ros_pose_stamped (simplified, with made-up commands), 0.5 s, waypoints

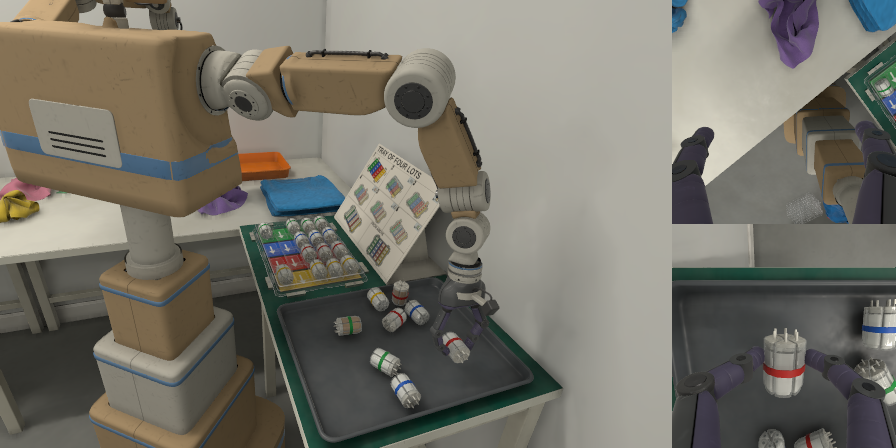R 12 -712 79, -13 -11 -99, -60 80 -1, 33, tips 0 -25 146, 0 25 146. L 413 228 373, 0 0 -100, 0 -100 0, 126, tips 0 75 146, 0 -74 147. Base. Camera -632 -662 634, 85 28 -45, 34 -94 5
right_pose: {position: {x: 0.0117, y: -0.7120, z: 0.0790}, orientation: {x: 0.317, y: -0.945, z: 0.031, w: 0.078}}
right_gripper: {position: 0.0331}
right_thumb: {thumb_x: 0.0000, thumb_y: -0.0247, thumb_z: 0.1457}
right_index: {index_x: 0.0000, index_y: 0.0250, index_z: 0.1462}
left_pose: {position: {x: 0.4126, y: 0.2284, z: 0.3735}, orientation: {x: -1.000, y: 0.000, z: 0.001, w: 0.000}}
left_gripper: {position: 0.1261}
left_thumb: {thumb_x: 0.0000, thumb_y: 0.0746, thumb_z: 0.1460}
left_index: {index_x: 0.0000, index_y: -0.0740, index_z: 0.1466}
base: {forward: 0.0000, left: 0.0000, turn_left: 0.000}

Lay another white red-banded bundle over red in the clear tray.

right_pose: {position: {x: 0.0939, y: -0.5285, z: 0.0939}, orientation: {x: 0.322, y: -0.939, z: 0.037, w: 0.113}}
right_gripper: {position: 0.0182}
right_thumb: {thumb_x: 0.0000, thumb_y: -0.0121, thumb_z: 0.1418}
right_index: {index_x: 0.0000, index_y: 0.0071, index_z: 0.1402}
left_pose: {position: {x: 0.4130, y: 0.2287, z: 0.3732}, orientation: {x: -1.000, y: 0.000, z: 0.002, w: 0.000}}
base: {forward: 0.0001, left: 0.0000, turn_left: 0.000}
